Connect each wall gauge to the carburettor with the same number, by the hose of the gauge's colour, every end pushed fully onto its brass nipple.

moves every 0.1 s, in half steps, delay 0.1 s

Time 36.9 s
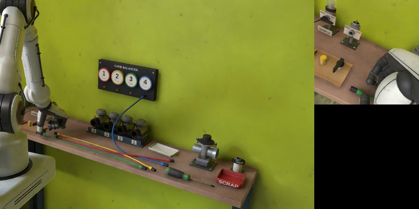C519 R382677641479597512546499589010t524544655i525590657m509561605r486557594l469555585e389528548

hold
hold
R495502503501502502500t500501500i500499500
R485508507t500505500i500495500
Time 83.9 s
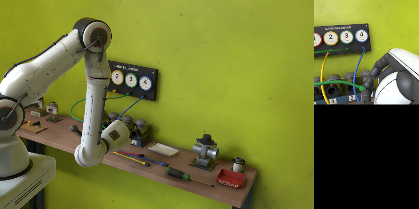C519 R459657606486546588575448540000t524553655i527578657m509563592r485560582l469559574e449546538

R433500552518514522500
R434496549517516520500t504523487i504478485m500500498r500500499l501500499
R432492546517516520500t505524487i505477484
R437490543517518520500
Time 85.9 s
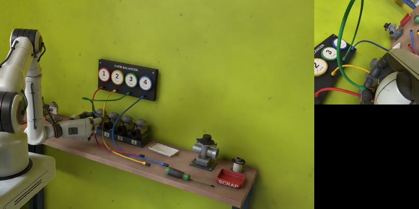C519 R440651645538493592593500462000t524553655i526578658m509564589r485561579l468560572e386561573

R543500521
R542500519
R541500517
R534500514
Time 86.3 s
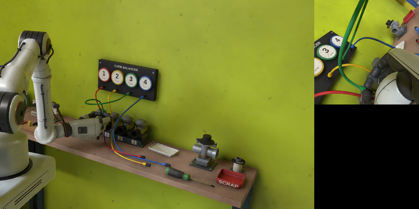C519 R449652650537493593593500463000t523553655i526578658m509564589r485561579l468560572e393562574

R524498509
hold
R504498500
hold
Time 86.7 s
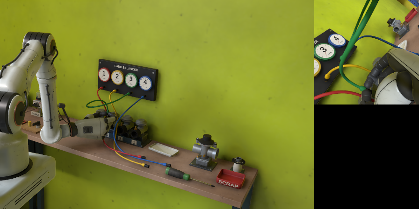C519 R453652652537493593593500463000t523553655i526578658m509564589r485561579l468560572e397563574

hold
hold
hold
hold
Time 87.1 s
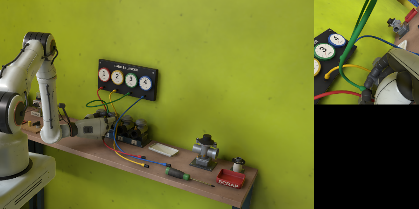C519 R453652652537494593593500463000t523553655i526578658m509564589r485561579l468560572e397563574

hold
hold
R502498496499500505500
R500496496494500518500
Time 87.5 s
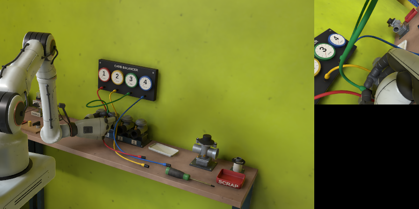C519 R453652652537494593593500463000t523553655i526578658m509564589r485561579l468560572e397563574

R497496495494500525500
R498502497494500518500
R501508497497500507500
R503510498
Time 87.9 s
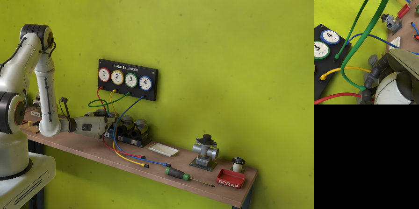C519 R453653652538502593592511462000t523553655i526578658m509564589r485561579l468560572e396556571

R501510497
R501508497
R501506497t504523487i505477485
R503506498t504519490i504481488m500500498r500501498l500500499
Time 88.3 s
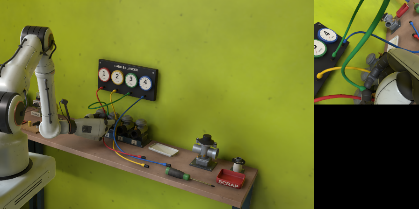C519 R453655652538502593592511462000t523553655i526578658m509564589r485561579l468560572e396558572

R503508498t503515493i503485491m500501497r500502498
R502510499i503484491m500500499r500501499
R501510497t503518490i504482489m500500501l501500501
R500510496t503521489i504480487m500499502r500499501
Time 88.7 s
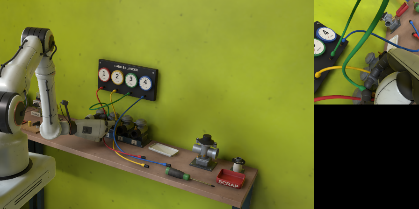C519 R453656652538502593592511462000t524553655i526578658m509565587r486562578l468560571e397559573

R501512497t503523487i505478485
R501512497t504526485i505475483
R500514496
R500516496
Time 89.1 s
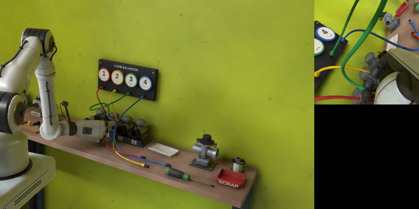C519 R453657652538502593592511462000t525553655i527577658m509564588r486561579l468560572e397560573

R500516496
R500514496
R500518496
R500520496
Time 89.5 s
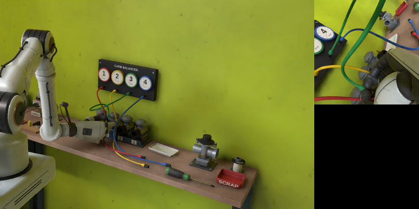C519 R453658653538501593592511462000t526553655i527577658m509564588r486561579l468560572e397561574

R502498499500500500500
R501498497
hold
hold
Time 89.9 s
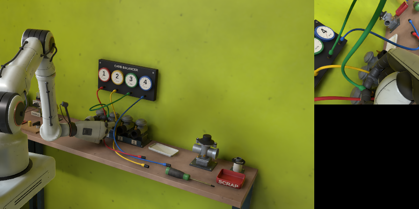C519 R453658653538502593592511462000t525553655i527577658m509564588r486561579l468560572e397561573

hold
hold
R500500496
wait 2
Rt503523487i504478485m500500502r500500501l501499501
R500502496t501511493i501491492m500499507r500500504l500500504
Rt500496498i499506497m500499508r500497510l501497509
Rt500491500i499512499m500498508r500496511l501497507
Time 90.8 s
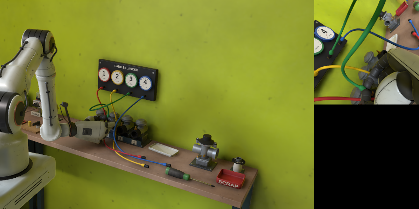C519 R453658653538501593592511463000t524553654i526578657m509563593r486561582l468559574e397561574

Rt500489501i499512500m500497507l501498505
Rt499491501i498510501m500498506r500498504l501499504
Rt499494501i498506501m499501506r500500503l501499505
Rt500495501i499504501l501499506
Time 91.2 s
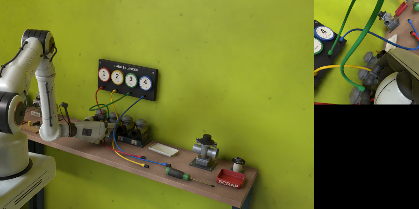C519 R453659652538502593592511463010t524543654i525591656m509560602r486556592l470556583e397561574

Rl501500505
Rt501498502
Ri500500501
Rt501500502
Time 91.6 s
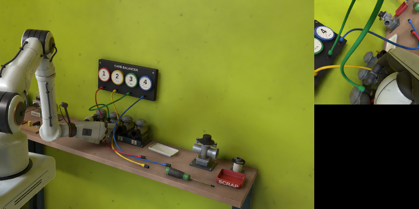C519 R453659652537502593592511463015t524541654i524593656m509562605r486557594l471555588e397561574

Ri499499501l500499500
Rt500500501i499499500l500499499
hold
Rt500501500i500499500l500500499
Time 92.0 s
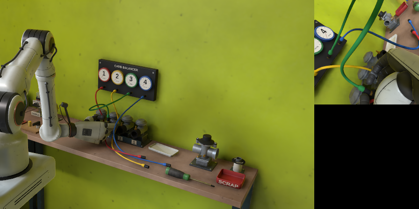C519 R453659652537502593592511463013t524542655i524591657m509562605r486557594l470554587e397561574

R500498496i500499500l500500499
R498496489501500502500l500500498
R494490478l500501498
R488486465t500500499i500499499
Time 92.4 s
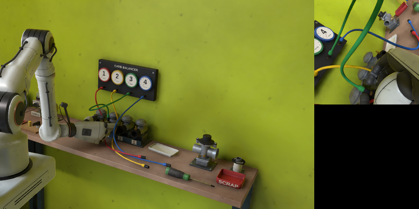C519 R452658651537502593592511463011t525543655i525590657m509562605r486557594l470555586e396559573

R483484457499496498500t500500499
R481482453496490493500
R481480453493484488500
R481480453489478486500
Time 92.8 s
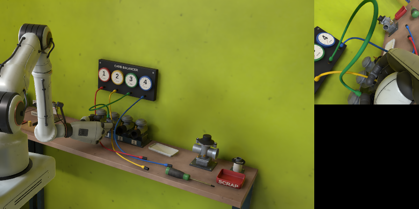C519 R448655642533504594594508467011t524543655i525590656m508562605r486557594l470555585e396554570

R482484455488472484500
R483488457487470482500
R488492461489468481500
R492494463489468481500
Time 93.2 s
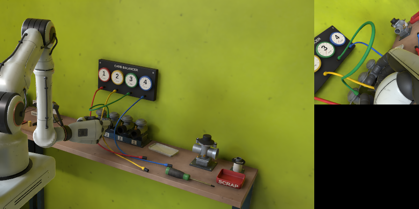C519 R444653634517510598599495483011t524543654i525590656m508562605r486557594l470555585e400550568

R498498462489470481500
R504502460489470481500
R516504457488470484500
R529506452488470484500
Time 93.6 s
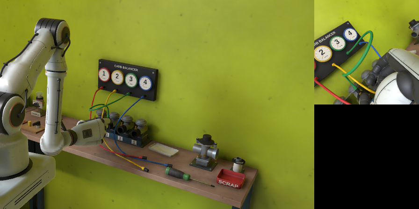C519 R442653625494520598597479510011t524543654i525590656m509562605r486557594l470555585e420549562

R542504446490474483500
R553504445489480481500
R566504443486482481500
R575504443482484483500
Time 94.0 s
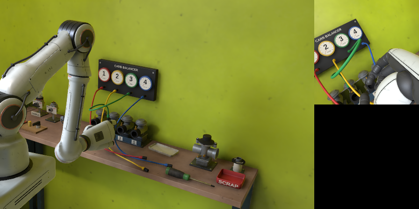C519 R449655615482529594592470527011t524543654i525590656m509562605r486557594l470555585e438548552

R581504444480486482500
R583504447476488480500
R586504448470490478500
R580502451468490478500
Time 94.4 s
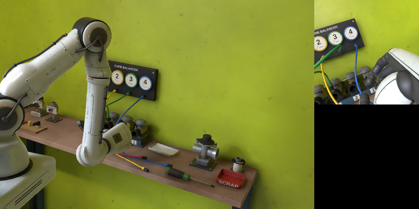C519 R468657602478547585582462543011t524543654i525590656m509562605r486557594l470555585e452540525

R576500459465490481500
R573498465464492482500
R570500469464496482500
R568500473464496482500
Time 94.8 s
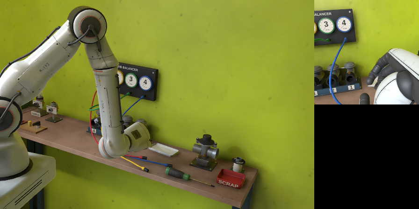C519 R483659594479567572575463556011t524543654i525590656m509562605r486557594l470555585e449532516

R566502478464496482500
R565504484465496484500
R561508489463498485500
R560510491462498483500
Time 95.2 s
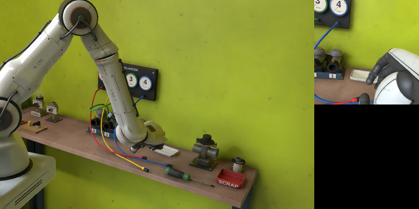C519 R500661587487587548568472568011t524543654i525590656m509562605r486557594l470555585e443527512

R556512496464496482500
R557516501464496482500
R554520505465496484500
R552524508465496481500
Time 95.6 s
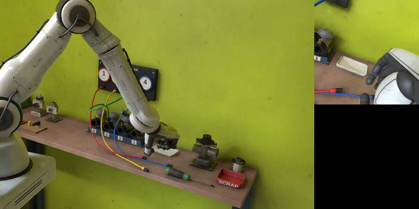C519 R514666585497597523563484576011t524543654i525590656m509562605r486557594l470555585e443528516

R549526508467496480500
R543528509469498484500
R533530508476498487500
R521532508482498490500
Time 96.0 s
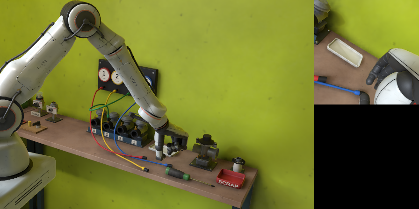C519 R524671586507600502560494580011t524543654i525590656m509562605r486557594l470555585e445531521

R509528504491498494500
R504520502
R500510500
hold
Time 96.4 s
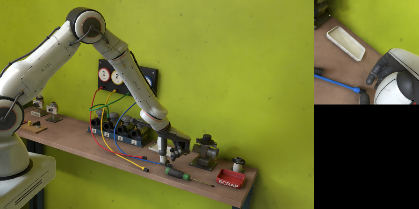C519 R527678586511599493558499581011t524543654i525590656m509562605r486557594l470555585e448536525

hold
R500498500500500500500
hold
R497500499t500503500i500497500
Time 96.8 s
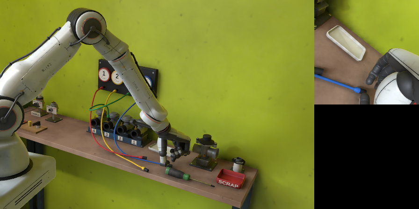C519 R528678586511599494558498581011t524543654i525590656m509562605r486557594l470555585e448536525

R492506502500496500500t500505500i501495500
R489514505500492500500
R493516504t500503500i500495500
R496512500500498500500t500502500i500495500
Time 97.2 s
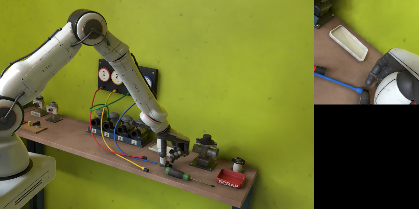C519 R527680587512599494556499583005t525547654i526586656m508562605r486557594l470555585e449537526

R497504499t500502500i500495500
R499500498t500503500i501495500
Rt500504500i501495500
Rt500499500i501495500
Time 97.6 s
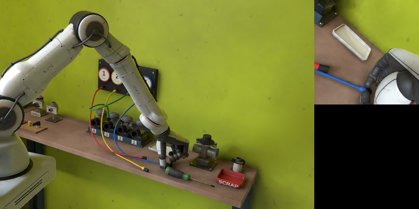C519 R526682587511599494555499583000t525550655i526580657m509562605r486557594l470555585e450538527

Rt500501499i500498498
Rt501505497i501495496m500500497r500500497l500500497
Rt501510496i501492495m500500495r500500496l501500496
Rt501510496r500500496l501501496
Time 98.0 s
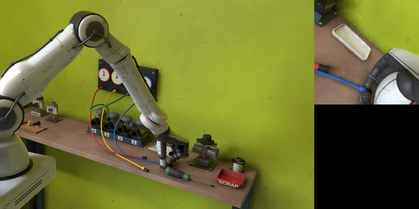C519 R526682587511599494555499583000t525551654i527578656m509562604r486557593l470556584e450538527

Rt501510496i502490495m500500495r500500496l501501496
Ri502490495m500500496r500500496l501501496
R497498499m500500496r500501496
R496498500m500500496r500501496l500501497
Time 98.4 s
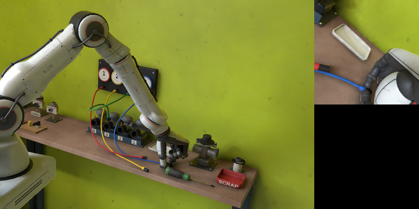C519 R526682587511599494555499583000t525552654i527578657m509562598r486557587l470557578e450538526

Rm500500496r500501496l500501497
Rm500500496r499501496l500501497
Rm500501496l500501497
hold
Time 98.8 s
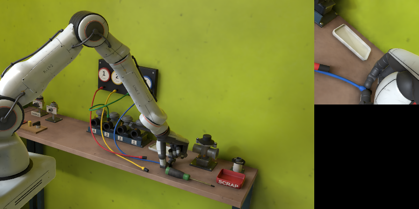C519 R526682587511599494555499583000t525552654i527578657m509562592r486558582l470558574e449538527

Rt500504498i500495498m501500500l501500500
R499496498t500499500i500500501m500499502r500500501l500499502
Ri500501500
R499496498t500498500i500502500
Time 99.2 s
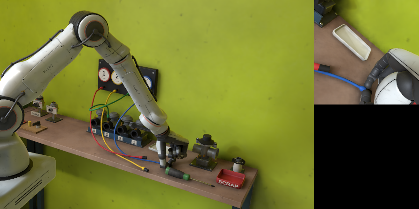C519 R526682587511599494555499583000t525551654i526579657m509562592r486558582l469558574e449538526

Rt500498500i500503499m500500501l501500500
Rt500496500i500504500
Rt500493500i499509500m500500506r500499503l501500502
Rt500495500m500500509l500499502
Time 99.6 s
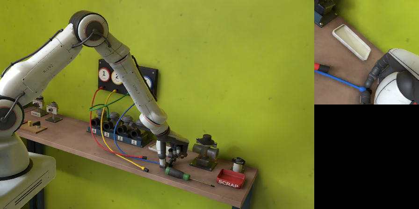C519 R526682587511599494555499583003t525548654i526583657m509562593r486558582l469558575e449538526

Rm500500509r500499508l501498508
Rm500500506l501498506
R497496499r500500506l501499505
R497490499m500500502r500500503l500500503
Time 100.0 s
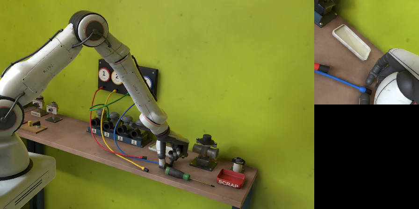C519 R526682587511599494555499583011t525543654i525589657m509562604r486557591l470555582e449537526

R497482499r500500503
R487474501503496501500
R473470502504492502500
R452474506506482506500l501500500
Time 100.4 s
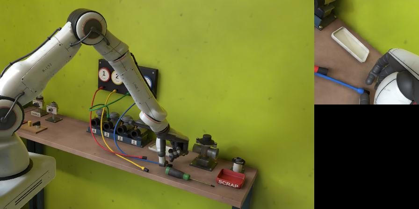C519 R525679588511599495554498584010t525543654i525590657m509562605r486557594l469556584e448536525

R433484513507474508500
R424494521506470510500
R425500527505466511500m500500501
R440506532502466511500
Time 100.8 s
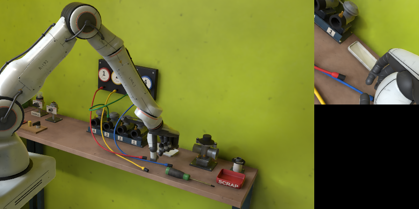C519 R511675592507600501536497593010t525543654i525590657m509561605r486557594l470556585e444531524

R457508533499472510500
R475510524500482507500
R488510514500488504500
hold
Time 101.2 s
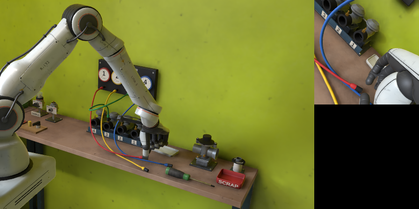C519 R503676597502600501520499598010t525543654i525590657m509561606r486557594l470556585e445534526

R500500500501500502500
hold
hold
R487504501501498497500t500503501i500497500
